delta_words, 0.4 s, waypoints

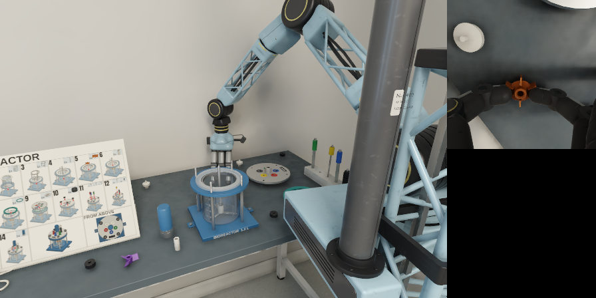R -21 525 1085, 0 100 -2, -8 -2 -100, 23, tips 0 -25 158, 30 114 166, 0 21 160, -30 115 165. Base. Camera 535, -1 37 93, 100 4 0

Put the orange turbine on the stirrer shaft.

R right 3 up 28 near 9 tipaway 0 close 15t500502499i500499500m500496498r500501499
